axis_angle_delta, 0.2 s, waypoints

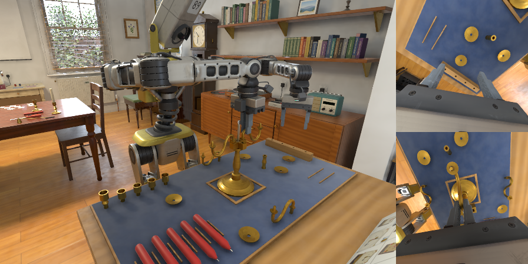R 419 103 1047, -1 4 -100, 100 4 0, 9. L 425 376 1013, 0 0 -100, -88 -48 0, 77. Base. Camera 941 -453 1316, -78 52 -35, 56 83 -1

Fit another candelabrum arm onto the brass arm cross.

right position: 0.0 0.0 0.0; rotation: 0.92 -0.38 0.12 0.1; gripper: 0.0
left position: 0.0 0.0 0.0
base: 0.0 0.0 0.0
